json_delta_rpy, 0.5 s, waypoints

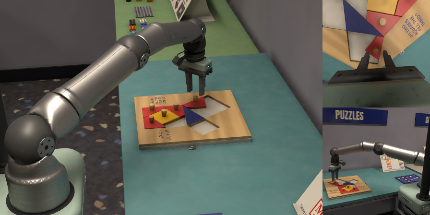R 510 569 61, 3 3 -100, -71 70 0, 40. Base. Camera 264 -1077 913, 7 87 -48, 99 -9 -3

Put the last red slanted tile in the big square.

{"arm": {"position": {"x": 0.0, "y": -0.8, "z": -30.7}, "rotation": {"roll": 0.1, "pitch": -0.1, "yaw": 0.0}}}
